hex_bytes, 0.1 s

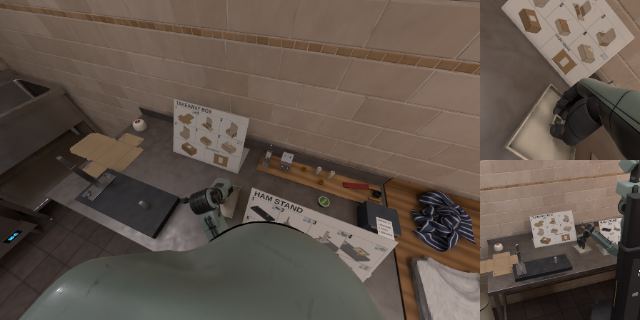R -80 719 320, 12 99 -3, 23 0 97, 20, tips 20 33 148, 30 72 150, 7 72 150, -13 49 71. Base. Head 24 53. Camera 743, 0 80 60, 100 0 0

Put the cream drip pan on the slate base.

7FC8007DA800800800F4D800800800800800800800800800800800800800800800800800
